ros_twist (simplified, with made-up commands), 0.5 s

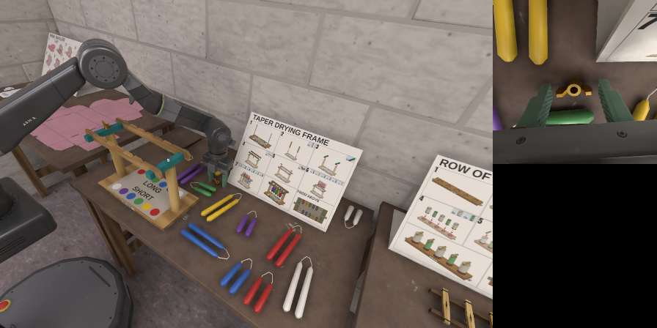R 632 -373 20, 0 0 -100, 7 -100 0, 54. Base. Camera 82 -803 649, 69 39 -61, 54 -84 8

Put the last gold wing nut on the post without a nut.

twist: {linear: {x: -0.001, y: -0.001, z: 0.000}, angular: {x: 0.00, y: 0.00, z: 0.00}}
gripper: {position: 0.001}
cmd_vel: {linear: {x: 0.000, y: 0.000}, angular: {z: 0.000}}
